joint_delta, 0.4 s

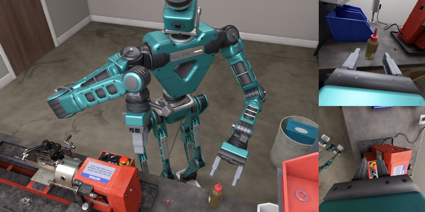R joints 78 68 -49 119 -96 113 -8, 402 -332 251, 25 -11 -96, 76 -59 27, 28. L joints 35 18 -54 95 -138 29 -4, 519 -88 71, 53 -79 -29, -83 -56 0, 67. Torso joints 216. Camera 863 -481 826, -69 31 -66, 43 90 -2

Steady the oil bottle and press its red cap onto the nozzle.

R534464405486475429696500 L501500501502500503502500 T497
